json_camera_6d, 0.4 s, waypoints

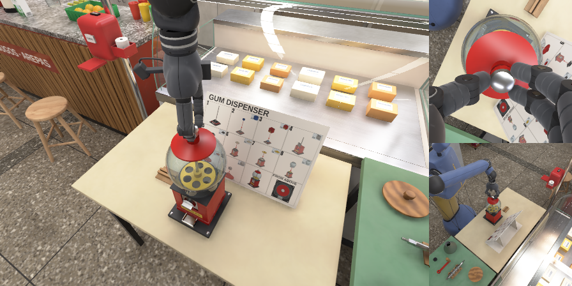R -53 -37 487, 2 68 73, 1 -73 68, 21, tips 0 -23 176, 15 21 178, -15 21 178. Base. Camera 709, -2 -68 -74
{"arm": {"position": [-0.053, -0.037, 0.487], "rotation": [-1.000, 0.008, 0.026, 0.012, -0.733, 0.680], "gripper": 0.021, "thumb": [0.000, -0.023, 0.176], "index": [0.015, 0.021, 0.178], "middle": [-0.015, 0.021, 0.178]}, "base": [0.000, 0.000, 0.000]}

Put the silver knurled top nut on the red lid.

{"arm": {"position": [-0.055, -0.038, 0.488], "rotation": [-0.980, -0.132, 0.146, 0.196, -0.726, 0.660], "gripper": 0.006, "thumb": [0.000, -0.013, 0.173], "index": [0.015, 0.015, 0.176], "middle": [-0.015, 0.014, 0.176]}, "base": [0.000, 0.000, 0.000]}
